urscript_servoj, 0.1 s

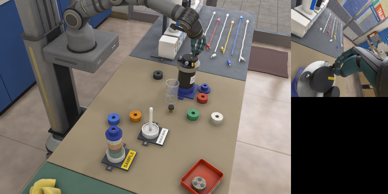R joints -3 53 -22 49 56 75 -87, 625 40 204, -1 0 -100, 42 91 0, 17, tips 13 22 105, 18 51 106, 4 53 105. Torso joints 520. Base. Camera 783 -994 830, -27 70 -66, 93 37 1
servoj([-0.0581, 0.9280, -0.3873, 0.8632, 0.9698, 1.3165, -1.5139])
rq_move(201)
set_thumb([0.013, 0.022, 0.105])
set_index([0.018, 0.051, 0.106])
set_middle([0.004, 0.053, 0.105])
set_torso([0.520])
set_base([0.000, 0.000, 0.0000])

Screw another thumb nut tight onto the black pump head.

servoj([-0.2616, 0.7189, -0.5231, 1.2619, 0.9858, 0.9237, -1.2148])
rq_move(248)
set_thumb([0.014, 0.034, 0.102])
set_index([0.017, 0.043, 0.103])
set_middle([0.003, 0.049, 0.103])
set_base([0.000, 0.000, -0.0002])
